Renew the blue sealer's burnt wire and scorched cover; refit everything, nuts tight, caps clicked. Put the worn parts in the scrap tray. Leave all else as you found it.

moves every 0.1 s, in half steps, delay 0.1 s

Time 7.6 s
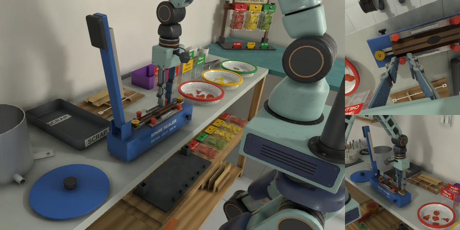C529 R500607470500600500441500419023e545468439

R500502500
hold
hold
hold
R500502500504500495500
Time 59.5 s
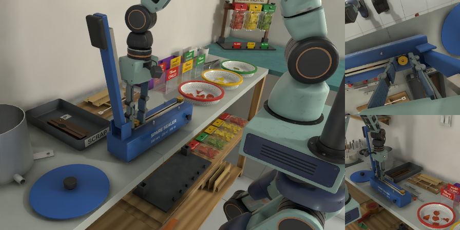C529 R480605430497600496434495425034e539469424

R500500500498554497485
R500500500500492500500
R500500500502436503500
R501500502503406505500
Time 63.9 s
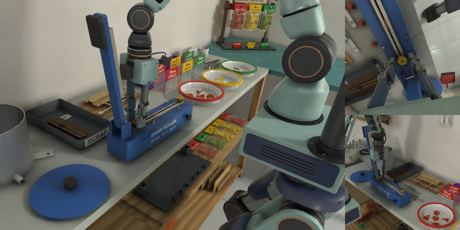C529 R480605430497600495564499423034e541470436

R500500500497606495500
R500500500497606495500
R500500500497606495500
R500500500497606495500
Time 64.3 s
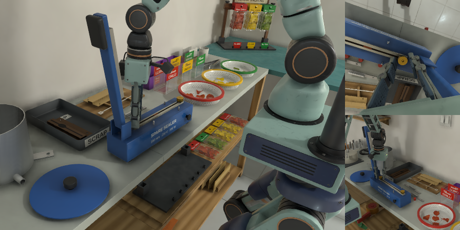C529 R480605430497600496488495401034e540469429

R500500500497608495500
R500500500497604495500
R499500498498584497500
R500500500499554498485
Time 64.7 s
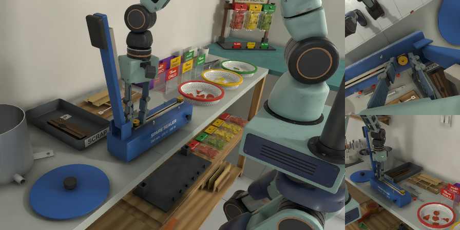C529 R480605430497600496421495439034e539469423

R500500500500492500500
R500500500502436503500
R501500502503404505500
R501500502503394505500
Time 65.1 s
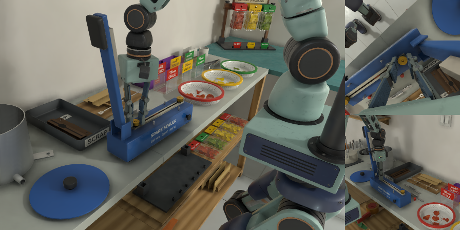C529 R480605430497600496420495440025e539469423

R501500502503392505500
R500500500503392505500
R500500500503392505500
R500500500503392505500
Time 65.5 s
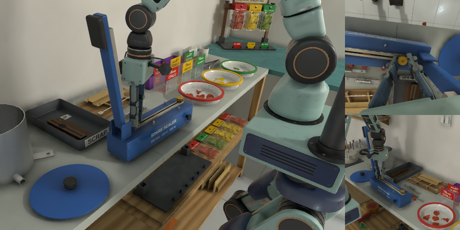C529 R480605430497600496489495401024e540469429

R500500500503390505500
R500500500503392505500
R502500499503392505500
R502500499503390505500
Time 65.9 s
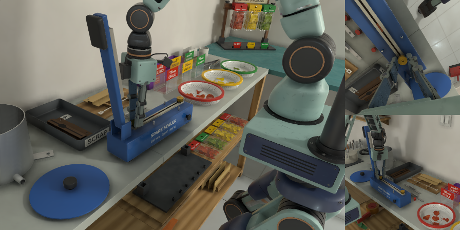C529 R480605430497600495566498425024e541470436

R502500499503392505500
R502500499503394505500
R502500499503390505500
R503500498503390505500
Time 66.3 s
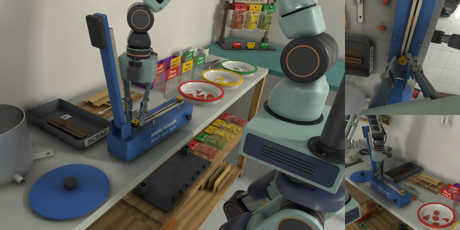C529 R479605430497600495600502497024e542472443

R503500498501392506500e509514546
R503500498501392506500
R503500498501392506500
R504500500502392503500
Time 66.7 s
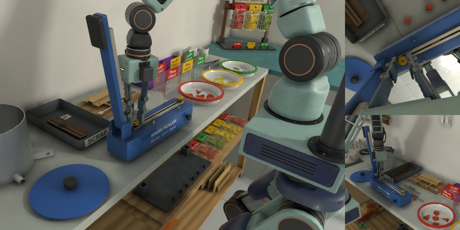C529 R479605430497600496576505564024e543475452

R504500500502392503500
R504500500502398503500
R504500500502422503500
R504500500500456500510
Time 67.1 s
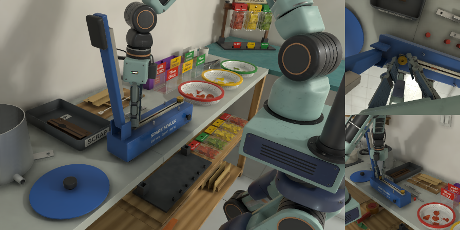C529 R479605430497600496497504600024e545480461

R504500500499514498500
R503500501498566497500
R502502499497594495500
R500502500497604495500
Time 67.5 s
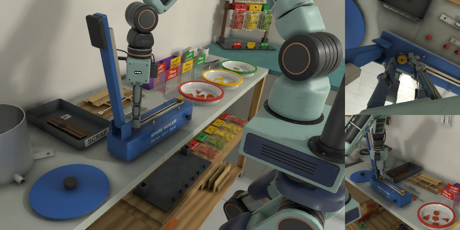C529 R480605430497600496501504600034e545479461

R500500500497606495500
R499498498497608495500
R500498500497606495500
R500500500497606495500
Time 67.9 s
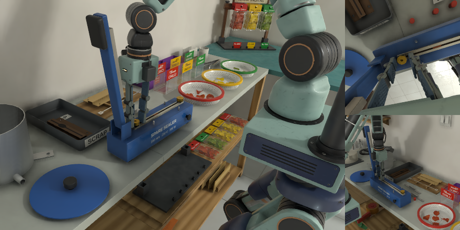C529 R480605430497600496573505568034e543475452

R500500500497606495500
R498500501498606497500
R500500500497606495500
R502500499497608495500
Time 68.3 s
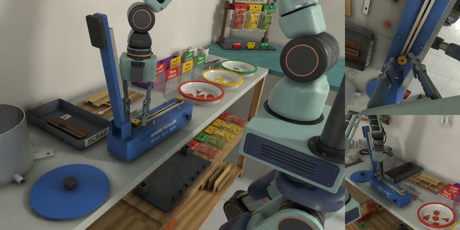C529 R479605430497600496600503494034e542471444

R500500500497606495500
R500500500497606495500
R500500500497606495500
R500500500497608495500
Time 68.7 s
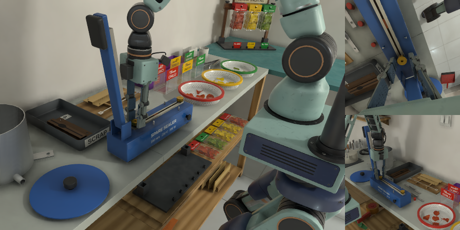C529 R480605430497600495564498423034e541470436

R500500500497606495500
R500500500497606495500
R500500500497608495500
R500500500497604495500
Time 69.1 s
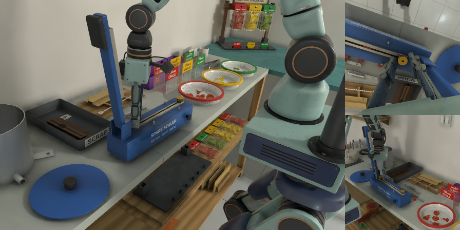C529 R480605430497600495488495401034e540469430

R500500500497606495500
R500498500497604495500
R500500500498584497500
R500500500499558498500
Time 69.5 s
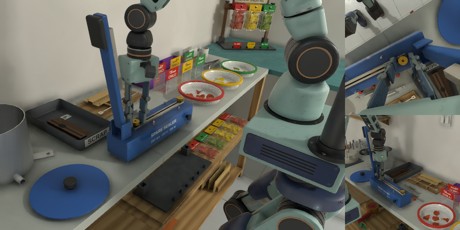C529 R480605430497600495420495440034e539468424

R500500500499532498500
hold
hold
hold
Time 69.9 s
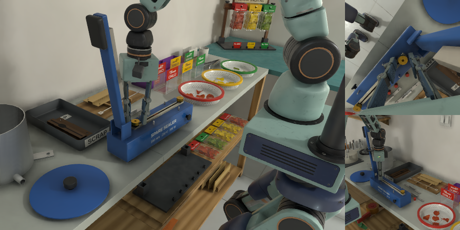C529 R480605430497600495406496465034e539468422

R500500500501460502485
R500500500502420503500
R500500500503402505500
R500500500503394505500
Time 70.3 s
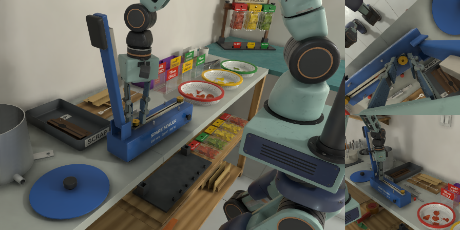C529 R480605430497600495416495447029e539468424

R502500499503392505500
R502500499503392505500
R502500499503392505500
R502500499503392505500
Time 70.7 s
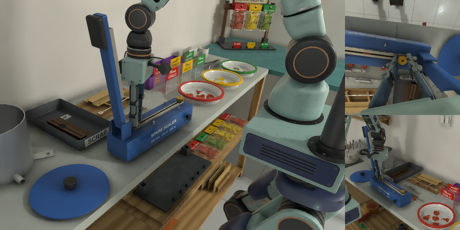C529 R479605430497600496480495402023e540469430

R502500499503392505500
R502500499503392505500
R502500499505392504500
R502500499505394504500
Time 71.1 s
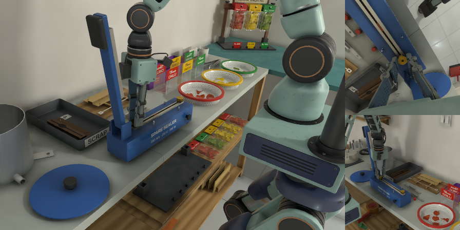C529 R479604430497600495566499425023e541469436

R502500499502392503500
R502500499502392503500
R502500499503390505500
R502500499503392505500
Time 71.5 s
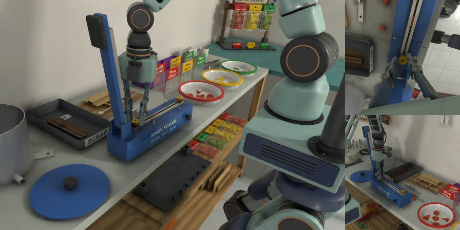C529 R479604430498600496600502498023e542472444

R503500501501392506500
R504500500501392506500
R504500500503392505500
R504500500502392503500
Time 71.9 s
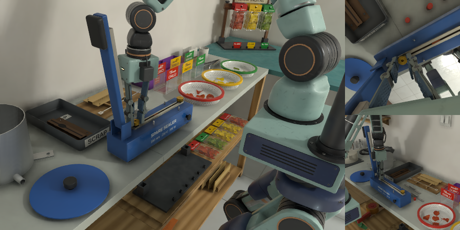C529 R479604430497600496570505572023e544474452

R503500501502390503500
R503500501502396503500
R503500501502422503500
R503500501501458502511
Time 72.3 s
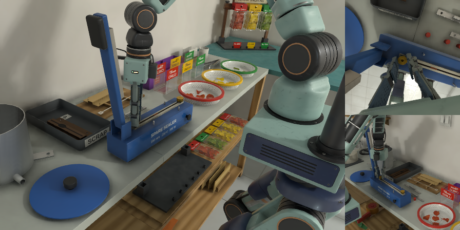C529 R479604430497600496496504600023e545479461

R503500501499514498500
R502502499498566497500
R499502498497594495500
R500500500497604495500
